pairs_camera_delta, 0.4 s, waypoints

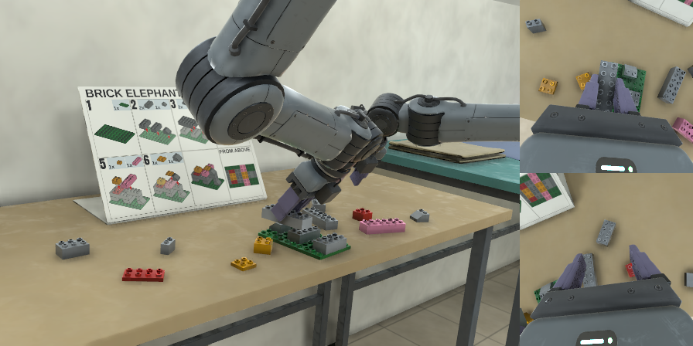R 180 14 1209, -34 62 71, 88 -5 46, 79. L 50 69 1011, -53 63 57, 65 -14 75, 30. Base. Camera 367, 6 -97 -23

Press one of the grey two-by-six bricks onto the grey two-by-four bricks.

R: position x=-1 y=-1 z=-1 rotation rx=+0.0 ry=+0.0 rz=+0.1 | L: position x=+48 y=+12 z=+6 rotation rx=-0.1 ry=+4.1 rz=+0.8 grip=-30
